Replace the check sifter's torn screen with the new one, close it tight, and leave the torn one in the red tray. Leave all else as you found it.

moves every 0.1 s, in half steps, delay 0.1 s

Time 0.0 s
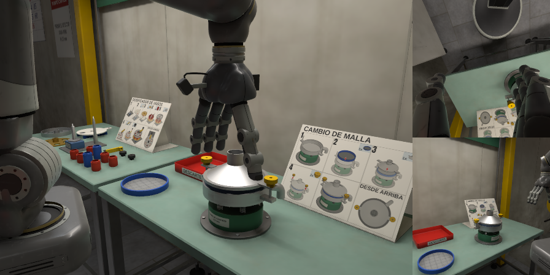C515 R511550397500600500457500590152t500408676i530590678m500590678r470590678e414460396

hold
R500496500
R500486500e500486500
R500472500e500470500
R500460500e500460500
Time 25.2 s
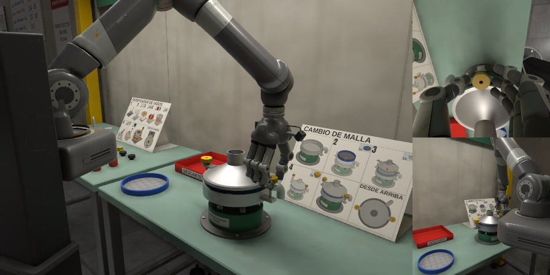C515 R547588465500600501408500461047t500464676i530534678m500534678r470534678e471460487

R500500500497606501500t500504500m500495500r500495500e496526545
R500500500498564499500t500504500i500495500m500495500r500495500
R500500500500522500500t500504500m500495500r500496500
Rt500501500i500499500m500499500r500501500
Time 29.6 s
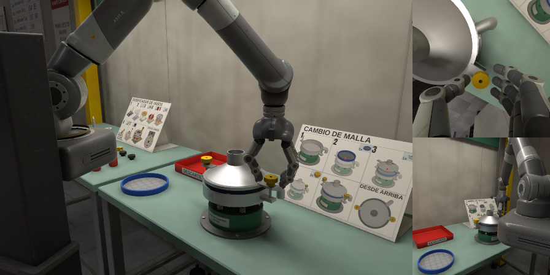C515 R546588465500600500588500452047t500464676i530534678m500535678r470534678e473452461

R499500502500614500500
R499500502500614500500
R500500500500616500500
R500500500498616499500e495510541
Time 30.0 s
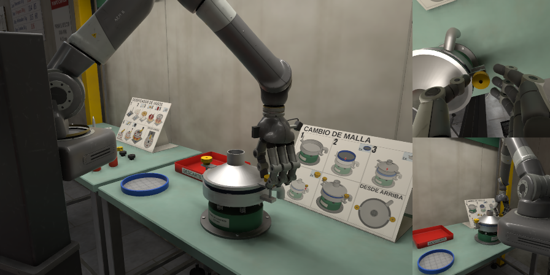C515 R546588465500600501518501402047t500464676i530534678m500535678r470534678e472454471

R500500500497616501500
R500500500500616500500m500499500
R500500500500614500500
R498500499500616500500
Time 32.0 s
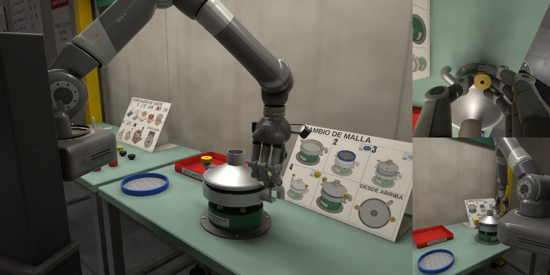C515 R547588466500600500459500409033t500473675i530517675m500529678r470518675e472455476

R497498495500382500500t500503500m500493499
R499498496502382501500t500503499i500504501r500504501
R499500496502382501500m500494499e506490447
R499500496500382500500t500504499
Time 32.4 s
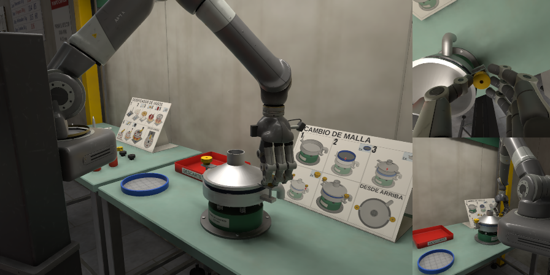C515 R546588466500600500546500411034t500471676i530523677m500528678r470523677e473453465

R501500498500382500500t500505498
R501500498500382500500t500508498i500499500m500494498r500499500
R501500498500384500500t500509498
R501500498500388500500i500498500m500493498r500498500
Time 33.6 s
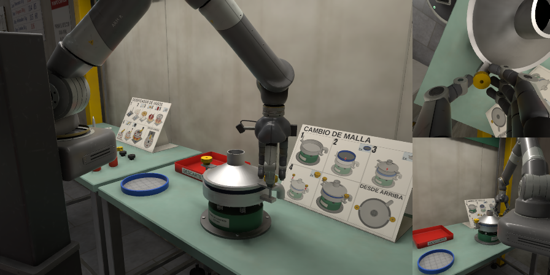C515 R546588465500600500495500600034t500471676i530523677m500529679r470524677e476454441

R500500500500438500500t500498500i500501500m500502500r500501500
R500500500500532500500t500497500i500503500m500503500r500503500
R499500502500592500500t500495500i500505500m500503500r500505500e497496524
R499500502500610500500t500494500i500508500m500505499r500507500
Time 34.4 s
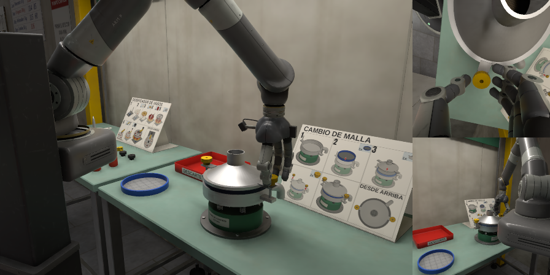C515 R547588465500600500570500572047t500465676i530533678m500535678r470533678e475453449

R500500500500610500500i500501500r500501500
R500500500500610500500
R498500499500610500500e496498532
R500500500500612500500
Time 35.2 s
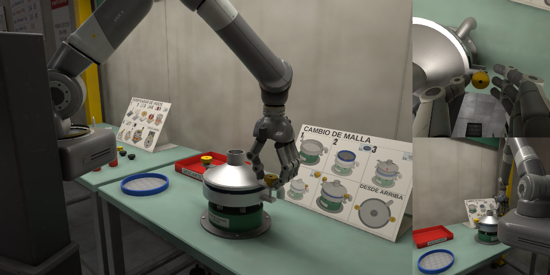C515 R547588465500600500559500419047t500464676i530534678m500534678r470534678e473453467

R500500500500616500500
R500500500500614500500
R499500502500616500500
R500500500500616500500
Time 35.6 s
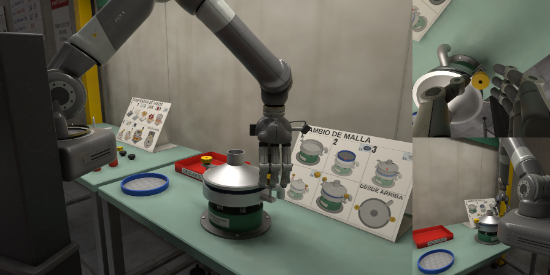C515 R546588465500600500473500404047t500464676i530534678m500534678r470534678e472455476

R500500500498616499500e494514544
R500500500498614499500
R500500500500614500500t500504500i500496500m500496500r500496500
R500500500500616500500t500505500i500495500m500495500r500495500
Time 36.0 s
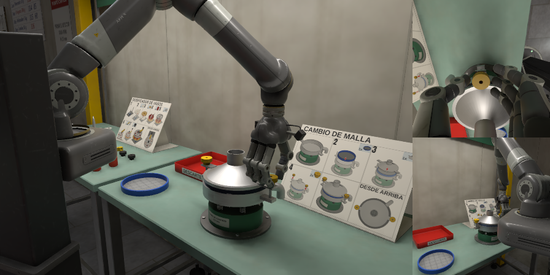C515 R546588465500600500408500461047t500464676i530534678m500534678r470534678e470459486

R500500500500608500500
R500500500500564500500t500505500i500495500m500495500r500495500
R500500500500520500500t500501500i500499500m500499500r500499500
Rt500508498i500496499m500496499r500496499
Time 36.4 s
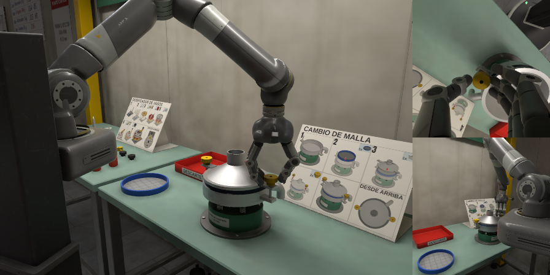C515 R546588465500600500403500523036t500469676i530528678m500529678r470528678e470463493

Rt500517494i500492497m500491497r500492497
R500500500499490502500t500524491i500488496m500487496r500488496
R498500499499450502500t500518494i500492498m500489497r500493498
R496498501500406500500t500515495m500487497r500496500
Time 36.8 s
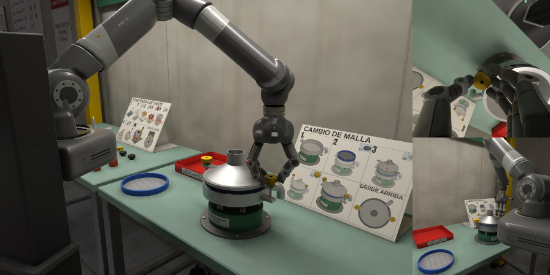C515 R547588465500600500401500515032t500474674i530519675m500530678r470519675e470462491

R494498500501386498500t500512496i500500501m500487497r500500501e502468446
R494498498500382500500t500511497i500502501r500501501
R494498498500380500500t500510497m500489498r500502501
R497500497500382500500t500510497i500502501
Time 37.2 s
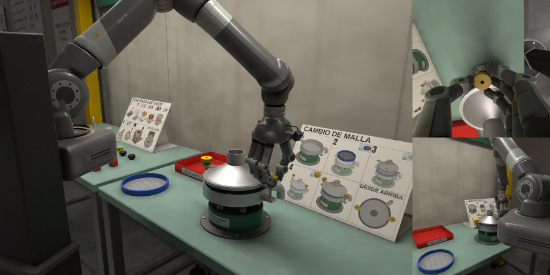C515 R547588466500600500424500436033t500474675i530519676m500529678r470518676e471457480

R497500497500382500500
R497500495500382500500t500509497r500501500
R497500495500382500500i500501500e505486445
R499500496500382500500m500490498r500501500
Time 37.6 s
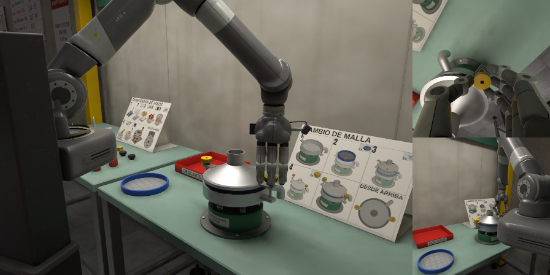C515 R547588466500600500503500400033t500473675i530520676m500529678r470520676e472454470

R500500494502382501500m500491498
R499500496502382501500
R501500496500382500500
R501500496500382500500
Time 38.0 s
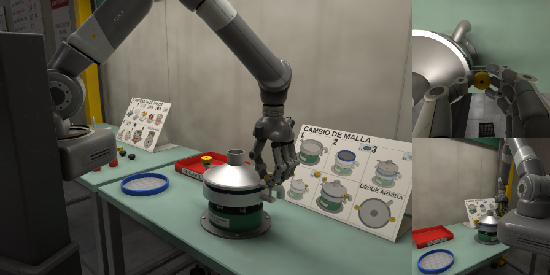C515 R546588466500600500580500439033t500473675i530521676m500529678r470520676e473452461

R503500497500384500500
R503500497500386500500
R503500497500386500500
R503500497500386500500e506504454
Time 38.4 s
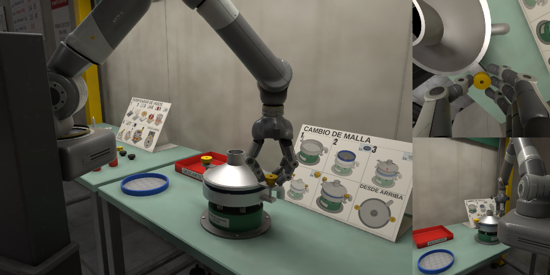C515 R546588466500600500598500522033t500473675i530521676m500529678r470520676e474452453

R503500497500386500500
R504500499502388501500
R504500499500388500500i500499500m500490497r500499500
R502500501500388500500
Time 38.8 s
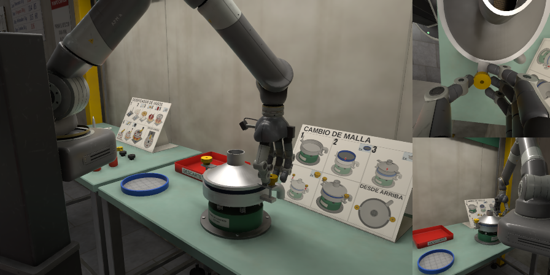C515 R546588465500600500547500588033t500473675i530521676m500529678r470520676e475453444

R502500501500388500500
R502500501500390500500
R502500501500394500500
R499500502500394500500
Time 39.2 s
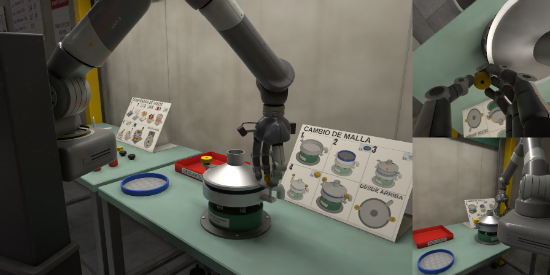C515 R547588465500600500465500594033t500473675i530520676m500529678r470520676e476455437

R499500502500394500500
R500500500500394500500e508514463
R500500500500402500500
R498496499500440500500
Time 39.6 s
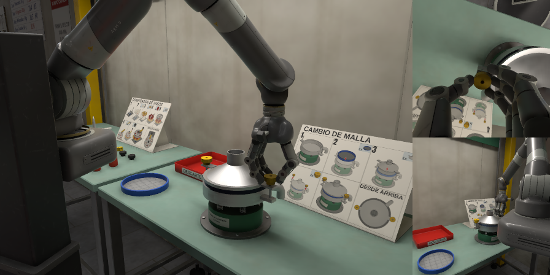C515 R547588465500600500408500539033t500473675i530520676m500529678r470520676e478458429

R497492501500480500500
R497486501
R500482500
R500480500
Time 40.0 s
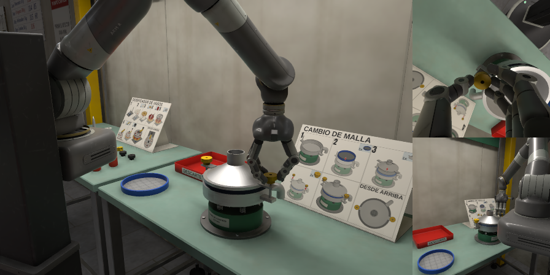C515 R547586465500600500402500522033t500474675i530520676m500530678r470520676e476457429

R500480500
R500488500t500508498m500488497
hold
hold
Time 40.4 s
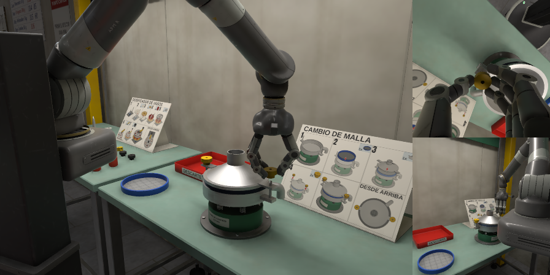C515 R547582465500600500403500522033t500474675i530520676m500530678r470520676e475455429

R500486500500516500500
R504472499500534500500
R515470500500556500500
R527480502500574500500
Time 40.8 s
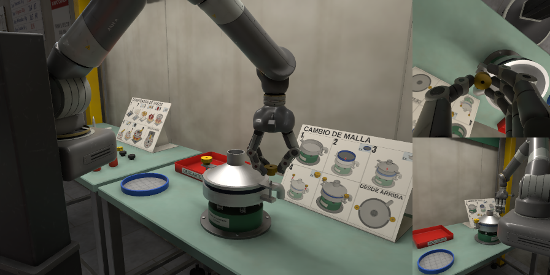C515 R547579465500600500408500540033t500474675i530520676m500530678r470520676e474453431

R539496502499582502500
R548512501500586500500
R552530500500588500500e540536521
R557542499500588500500
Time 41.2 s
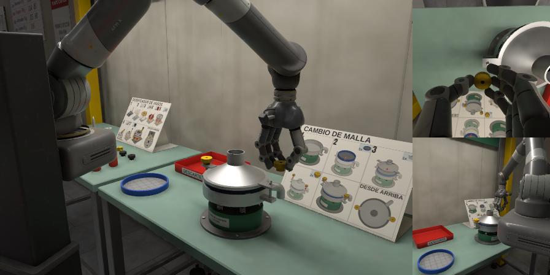C515 R557579465500600500451500587033t500474675i530520676m500530678r470520676e480458437

R563552499498588499500
R566560502499588497500
R566568502499588497500
R561574499501588498500
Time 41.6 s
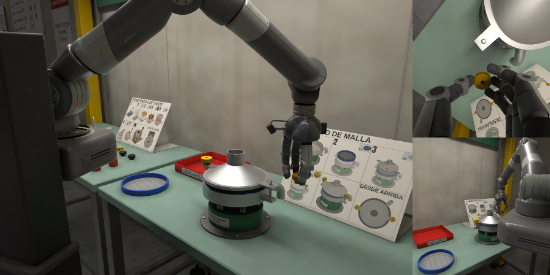C515 R571591466499600500517500599033t500474675i530520676m500530678r470520676e492472444

R551582499501590498500
R538590499499590497500
R525594502499588497500
R516594501499584496500
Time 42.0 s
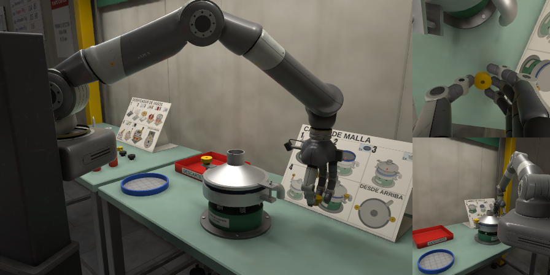C515 R581610466498600500576502565033t500474675i530520676m500530678r470520676e500490452

R509586499499574496500
R503572499501558498500
R500552500501532498500e508534501
R501532498501510498500t500506499m500490498
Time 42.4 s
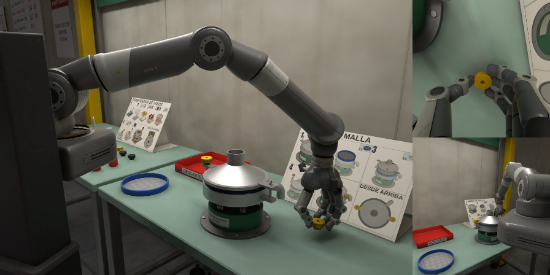C515 R582628466499600500598501520033t500474675i530520676m500530678r470520676e504502455

R501514498501502498500t500502499m500497499
Rt500499500i500501500m500501500r500501500
Rt500498500i500502500m500502500r500502500
Rt500497500i500504500m500503500r500504500
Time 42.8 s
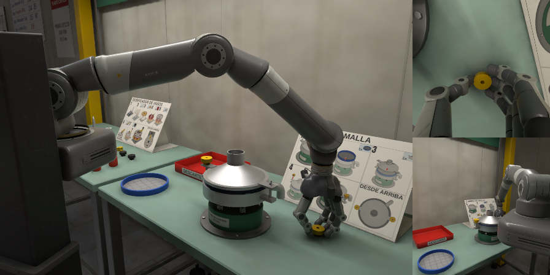C515 R583630466500600500598500517035t500473675i530520676m500531678r470520676e504503455

Rt500496500i500505500m500504500r500505500
Rt500490500i500513501m500509500r500513501
Ri500512502m500505500r500513502
Ri500510501m500501499
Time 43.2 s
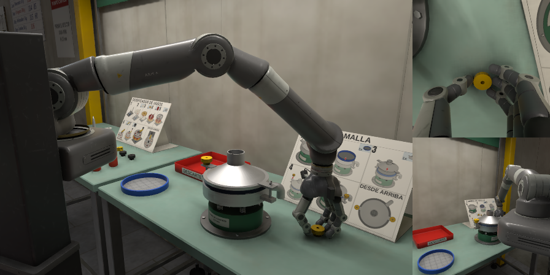C515 R583631465500600500598500518047t500467675i530528677m500537678r470528677e504503455

Ri500505501m500498500
Rr500502500
hold
Ri500501500r500501500
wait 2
R498480499i500499500m500499500r500499500
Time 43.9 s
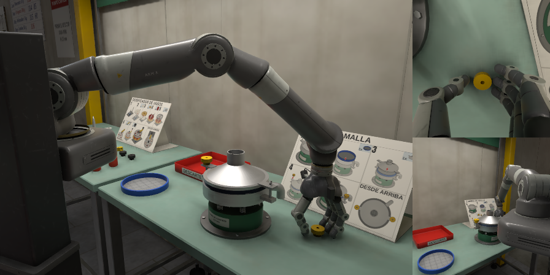C515 R583631465500600500598500518051t500462675i530536678m500536678r470536678e504503455

R498454499500504500500i500499500
R497424501500522500500
R494404505500542500500
R489390507500554500500
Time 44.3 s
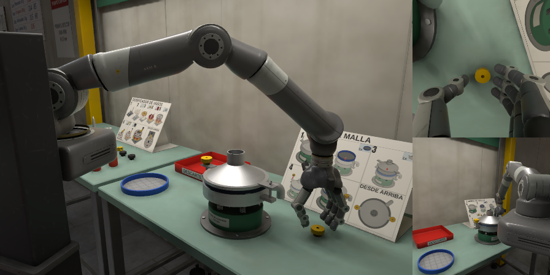C515 R582615466500600500600500501051t500462675i530535678m500536678r470535678e500491456

R482386511499560502500
R472388516499564502500
R463392524499566502500
R451398529499568502500
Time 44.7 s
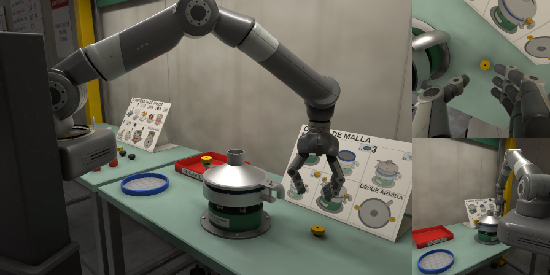C515 R576591469501600500589499454051t500462675i530535678m500536678r470535678e490472462

R441404534499570502500
R430416541499570502500e431426531
R420426548501570503500
R412440552501568503500
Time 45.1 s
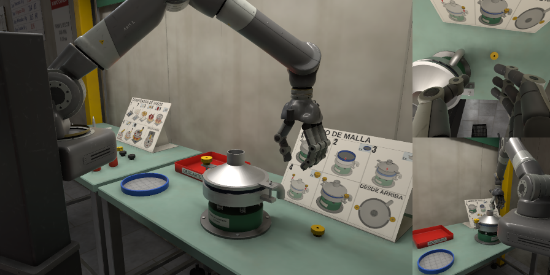C515 R564574476501600500558499419051t500462675i530535678m500536678r470535678e475455468

R407452554499564504500
R403466560499560504500
R402476559499556502500
R399484560499556502500
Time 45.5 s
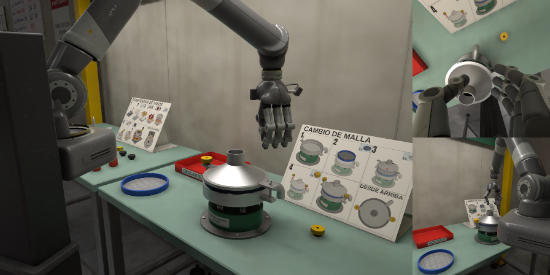C515 R543564489501600500514500401051t500462675i530535678m500536678r470535678e456443475

R397488560499558502500
R397496560499560502500
R399504560499562502500
R404516558499566502500e451486508
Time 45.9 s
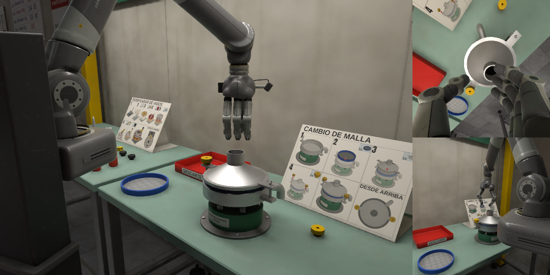C515 R521562502501600500468501405051t500462675i530535678m500536678r470535678e440437477

R410530553499570502500
R425550543499570502500
R443566534499564502500
R468560521499548502500
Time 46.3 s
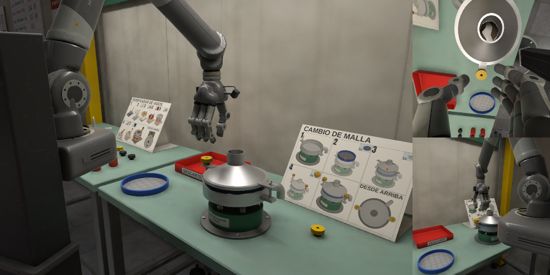C515 R502571512500600500425500434051t500462675i530535678m500536678r470535678e434437483

R487546506502530501500
R496526499502516501500
R498514499
R500506500500502500500
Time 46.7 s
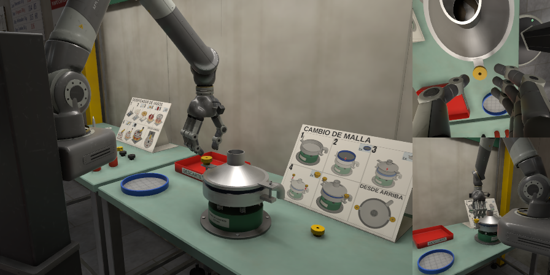C515 R499579514500600500413500451051t500462675i530535678m500536678r470535678e436440488

R500502500
hold
hold
R503518503t500501500i500499500m500499500
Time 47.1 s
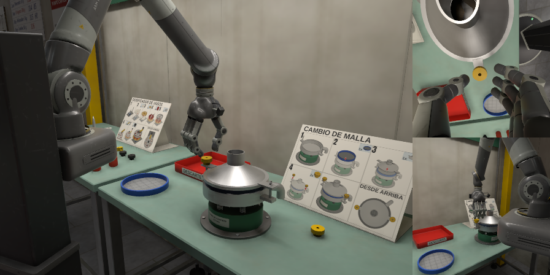C515 R499580514500600500413500452051t500462675i530535678m500536678r470535678e436440488

R505538504t500506499i500496499m500496499r500496499
R506542502t500507501i500493500m500492500r500493500
R502534501t500511501i500488500m500488500r500488500
R498520499t500510500i500489500m500488500r500489500
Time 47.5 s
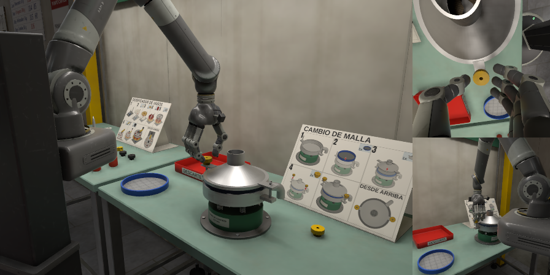C515 R500587515499600500413499451041t500466675i530531678m500531678r470531678e440444492

Rt500506500i500498500m500499500r500498500
R500502500t500509497i500499499m500495498r500499499
Rt500520492i500494497m500489496r500494497
Rt500526488i500489496m500484494r500489496
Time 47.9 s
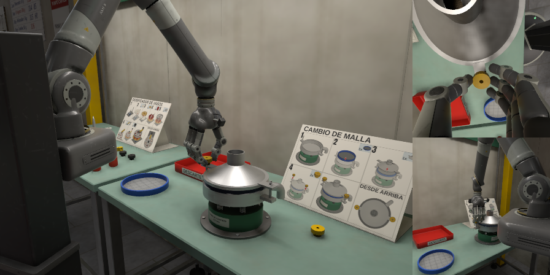C515 R500589515500600500413500451033t500472676i530525677m500528678r470524677e441444493

hold
R497500497500492500500t500526490i500491498m500479494r500491498
R495498496500450500500i500495499m500478494r500495499
R495498496500406500500m500477494
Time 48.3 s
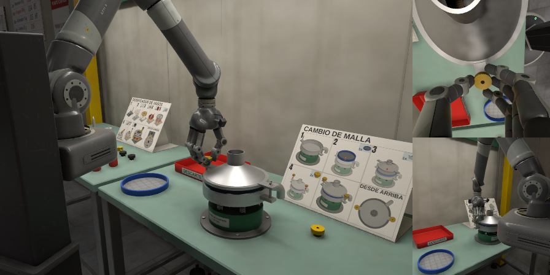C515 R501589515500600500416500445032t500475674i530513674m500530678r470513674e442444492

R495498496500384500500t500524490e523490459
R495498494502380501500
R498500493502382501500m500476493
R498500493500382500500
